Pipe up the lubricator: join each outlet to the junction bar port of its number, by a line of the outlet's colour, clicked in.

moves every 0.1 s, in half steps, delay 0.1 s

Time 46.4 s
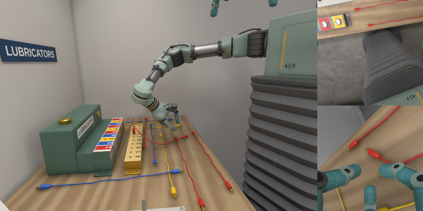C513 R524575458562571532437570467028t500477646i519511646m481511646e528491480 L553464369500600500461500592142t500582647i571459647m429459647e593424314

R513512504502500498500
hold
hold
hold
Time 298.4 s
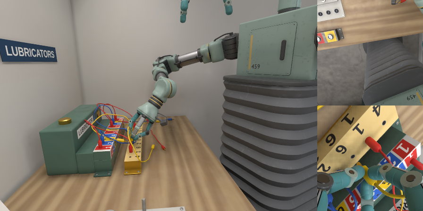C513 R476569423439575474430434472011t500483647i511499643m487502645e514503504 L533464386500600500461500592142t500582647i571459647m429459647e573424331

hold
hold
R506508497
R510518497
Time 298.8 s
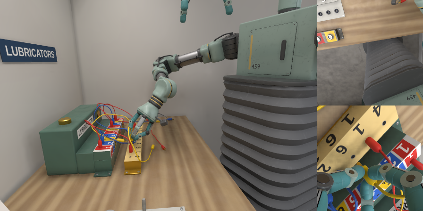C513 R476569423439575474431434472011t500483647i511499643m487502645e514503504 L533464386500600500461500592142t500582647i571459647m429459647e573424331

R508522497
R502516500
R496510501
R496508501
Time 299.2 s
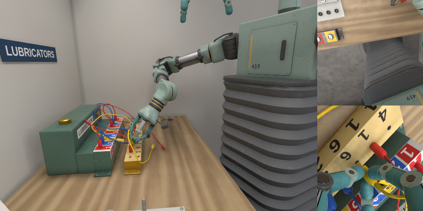C513 R476573423439575474431434472011t500483647i511499643m487502645e514505504 L533464386500600500461500592142t500582647i571459647m429459647e573424331

R498506500
R502504500
hold
hold
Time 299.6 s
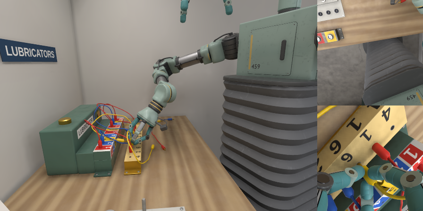C513 R475574423439575474430434472011t500483647i511499643m487502645e514506504 L533464386500600500461500592142t500582647i571459647m429459647e573424331

hold
R502502500
R502506500
R502508500
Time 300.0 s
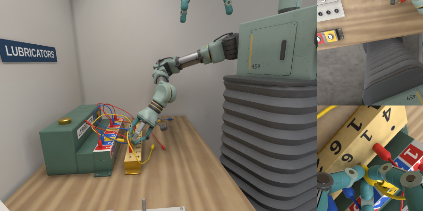C513 R475575423439575474431434472011t500483647i511499643m487502645e514506503 L533464386500600500461500592142t500582647i571459647m429459647e573424331

R504510501
R504510501
R504510501
hold
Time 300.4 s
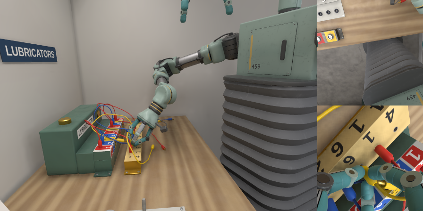C513 R475576423439575474431434472011t500483647i511499643m488502645e514507503 L533464386500600500461500592142t500582647i571459647m429459647e573424331

hold
hold
R502500500501500494500t500496499i509510504m494508501
R502498498504500487500t500495500i511511505m493509502
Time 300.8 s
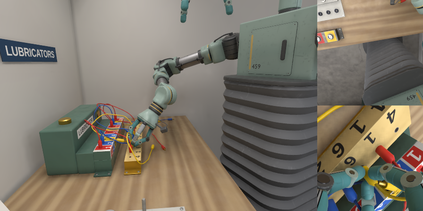C513 R475576423439575474431434472011t500483647i511500643m488503645e514507503 L533464386500600500461500592142t500582647i571459647m429459647e573424331

R498494498511500476500t500496500i511512505m493510502
R497490496516500467500t500499500i505507502m494507501e473450468
R495488497520500459500i499501500
R497486494523500450500t500501500i496500499m500499500
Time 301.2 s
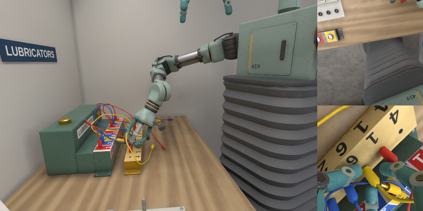C513 R475577423450584479422446468029t500479646i521511648m481514647e512503501 L533464386500600500461500592142t500582647i571459647m429459647e573424331

R493484495526500446500i496499499m502497500
R493482495528500443500m503496500
R489480495528500443500i497500499
R489478494525500446500
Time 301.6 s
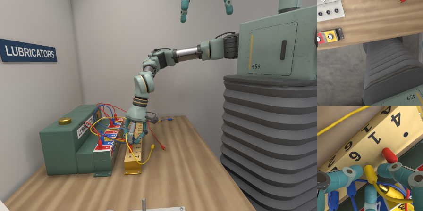C513 R475575423479597491410477463025t500480647i518509647m482511647e507494492 L533464386500600500461500592142t500582647i571459647m429459647e573424331

R493482495517500461500
Ri498504500
R502492500
hold
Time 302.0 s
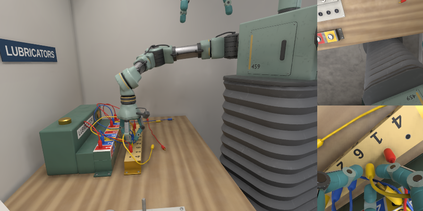C513 R474573422500600500408500461023t500480647i516508646m483510647e504490482 L533464386500600500461500592142t500582647i571459647m429459647e573424331

Ri499504500
Rt500504500i496500501m504498500
R502498498t500505500i497499501m505497500
R501498496t500505500i496498500
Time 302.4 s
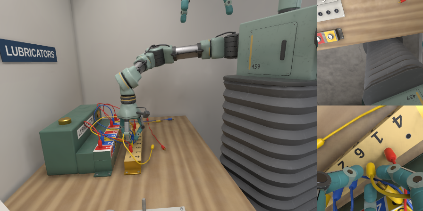C513 R474572423500600500408500461020t500482647i515509647m484509647e504490482 L533464386500600500461500592142t500582647i571459647m429459647e573424331

Rt500505500i495497500m505497500
Rt500505500i495497500m505497500
Rt500505500i495498500m505497500
Rt500505500i494498499m505497499
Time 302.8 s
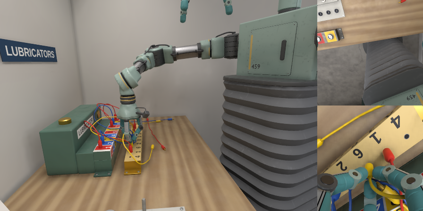C513 R474572422500600500408500461006t500489647i510505647m491506647e504490482 L533464386500600500461500592142t500582647i571459647m429459647e573424331

Rt500500499i494498500m501499500
R502498500t500502499i497499499m503498499
Rt500507497i491495495m509494495
hold
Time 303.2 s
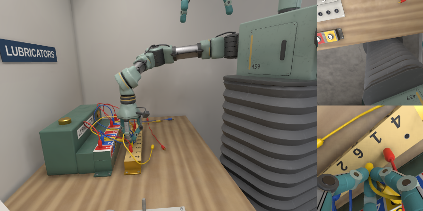C513 R474572422500600500408500461004t500489647i508504648m491505648e504490482 L533464386500600500461500592142t500582647i571459647m429459647e573424331

Ri492496495
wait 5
R504500501
R505502503
R505510503
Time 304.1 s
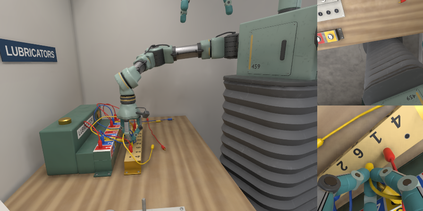C513 R474572422500600500408500461002t500491647i508504647m492505647e504490482 L533464386500600500461500592142t500582647i571459647m429459647e573424331

R502516502
R502524502
R502528502
R504530501
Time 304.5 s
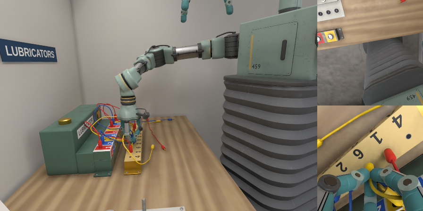C513 R474574422500600500408499461002t500491647i508504647m492505647e504491482 L534464386500600500461500592142t500582647i571459647m429459647e573424331

R504532501
R502534502
R503530504
R503520504
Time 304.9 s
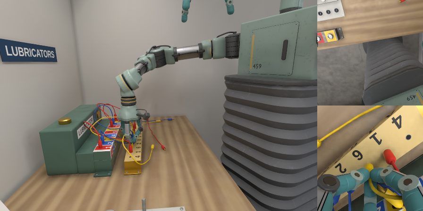C513 R474574422499600499408499462002t500490646i508504646m492505647e504492481 L534464386500600500461500592142t500582647i571459647m429459647e573424331

R503508504
R503500504
R503496504
R505494503
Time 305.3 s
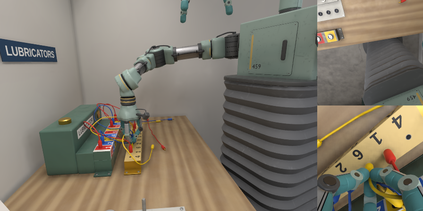C513 R474574422500600500408500461002t500490647i508504646m492505647e504491481 L533464386500600500461500592142t500582647i571459647m429459647e573424331

hold
hold
hold
hold
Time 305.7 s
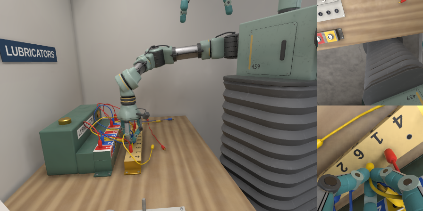C513 R474574422500600500408500461002t500491647i508504647m492505647e504491482 L533464386500600500461500592142t500582647i571459647m429459647e573424331

hold
Rt500502498i496498497m504497497
Rt500494499i504503499m496502499
Rt500489500i509506500m490505500
Rt500489500i510507500m489505500
Ri510506501
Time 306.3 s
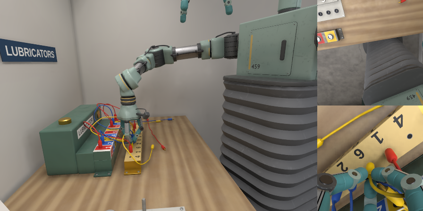C513 R474574423500600500408500461011t500485646i511506646m489507646e504491482 L533464386500600500461500592142t500582647i571459647m429459647e573424331

Rt500498500i508505501m497502500
Ri506504501
Ri505504501
hold
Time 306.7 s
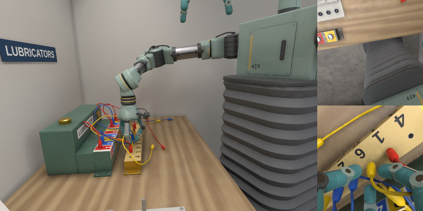C513 R474574423500600500408500461026t500479646i519510646m482511647e504491482 L533464386500600500461500592142t500582647i571459647m429459647e573424331

R502492498i503503501
R502482498
R502470498500500500500
R501456496502502498500
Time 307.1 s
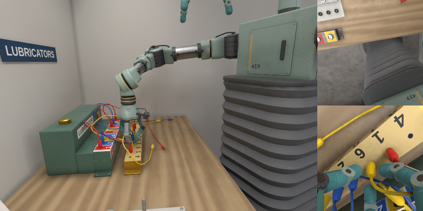C513 R474573423500600500408500461027t500479646i520511646m482511647e504489482 L533464386500600500461500592142t500582647i571459647m429459647e573424331

R497448496503504493500i501502501
R489444495506510485500i500500501
R477446493511516476500i497498500
R464456489512520472500
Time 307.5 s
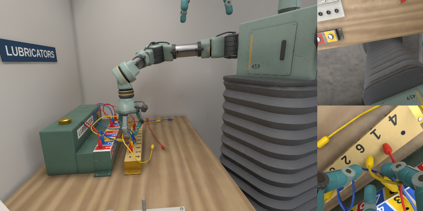C513 R473566422503600501407504463029t500479646i521513647m482511647e503486481 L533464386500600500461500592142t500582647i571459647m429459647e573424331

R456466486512522470500i497498499
R458478486508518475500
R466486489505514481500
R481492493
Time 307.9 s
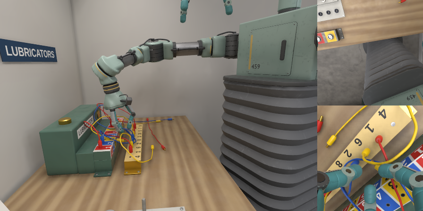C513 R466559421521598506406522475026t500479646i518511647m482511647e502484467 L533464386500600500461500592142t500582647i571459647m429459647e573424331

hold
hold
hold
hold
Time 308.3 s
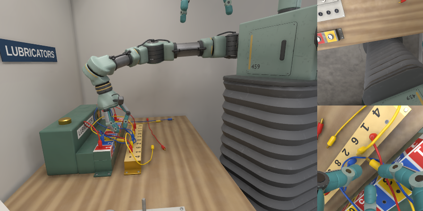C513 R464559420525597506406526479026t500479646i518510647m482511647e502486461 L533464386500600500461500592142t500582647i571459647m429459647e573424331

R507504509501502496500
R510514517503506492500
R513522520503508490500
R510526517503510490500
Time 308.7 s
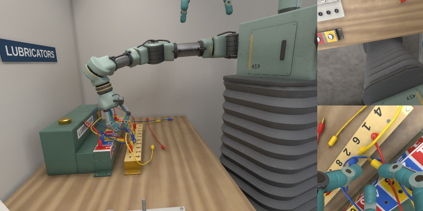C513 R464560421527596506406528480026t500479646i518510647m482511647e502487461 L533464386500600500461500592142t500582647i571459647m429459647e573424331

R505526509
R500526502
R497524492
R496520488
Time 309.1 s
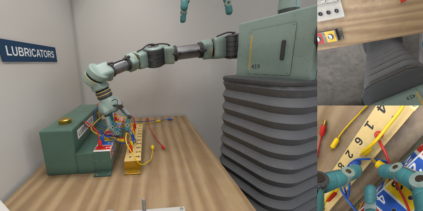C513 R465565423532594506407533484026t500479646i518510647m482511647e502491459 L533464386500600500461500592142t500582647i571459647m429459647e573424331

R500516486
R503514490
R505512493i501501500
R503510495
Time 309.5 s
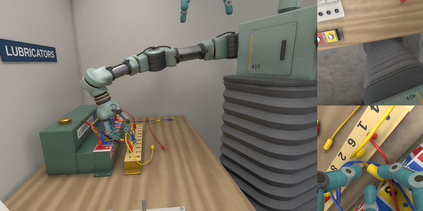C513 R463568421532594506407533484025t500479646i517510646m482511647e503494454 L533464386500600500461500592142t500582647i571459647m429459647e573424331

Ri502502501
hold
R506500499i503503502
hold
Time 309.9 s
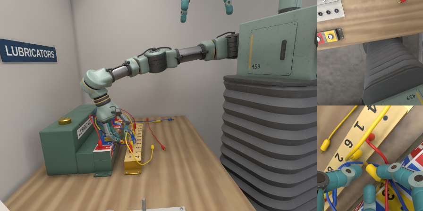C513 R463570421532595506407532484024t500479646i517509646m482509646e503496452 L533464386500600500461500592142t500582647i571459647m429459647e573424331

Ri503504502
hold
Rm500502501
Ri502505502m500503501
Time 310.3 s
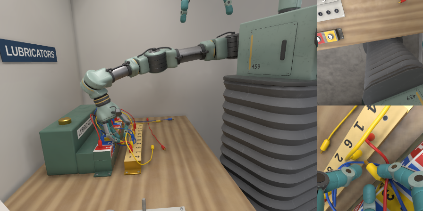C513 R463570421532595506407532484025t500479646i518509646m482509646e503496452 L533464386500600500461500592142t500582647i571459647m429459647e573424331

hold
R510500499499498510500
R514502496497496519500i503505501m500503500e492490560
R516506498496496525500m500504500e490488572
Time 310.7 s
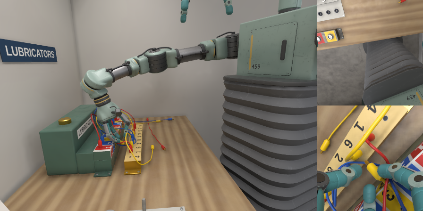C513 R463570421531595506407532484025t500479646i518510647m482509647e503495453 L533464386500600500461500592142t500582647i571459647m429459647e573424331

R514508498493498523500
R508506501
R506504499497500508500i502502501m499503501
hold
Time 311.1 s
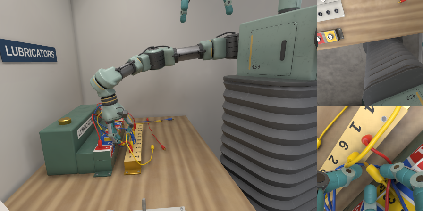C513 R465571420518598504404519481027t500479646i519512647m482511646e502493465 L533464386500600500461500592142t500582647i571459647m429459647e573424331

Ri501501500
R502500500
Ri499500500
R504502501499502506500
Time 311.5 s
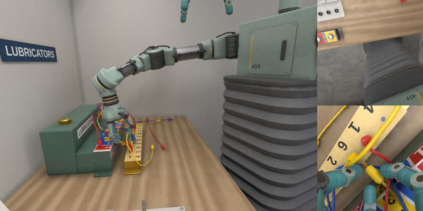C513 R465571420517598504403517482027t500479646i519512647m482510647e502493466 L533464386500600500461500592142t500582647i571459647m429459647e573424331

R504506501496506515500i499500500
R506506501496506517500
Ri500499500
R504504501499500504500m499502501
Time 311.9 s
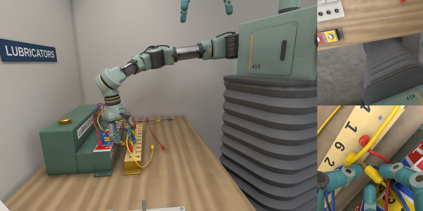C513 R465572420511599502402511484027t500479646i519511647m482511647e502492470 L533464386500600500461500592142t500582647i571459647m429459647e573424331

hold
hold
Ri500501500
Rt500504500i495498500m499501500
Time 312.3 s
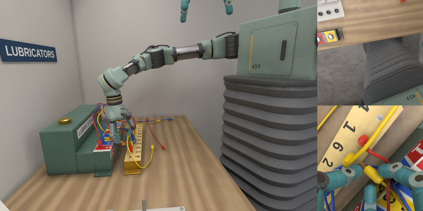C513 R465572420508600502402509484026t500479646i519510647m482511647e502491471 L533464386500600500461500592142t500582647i571459647m429459647e573424331

Ri482491492
Ri481490489
Ri482490488m503498500
Ri483491486m514492496
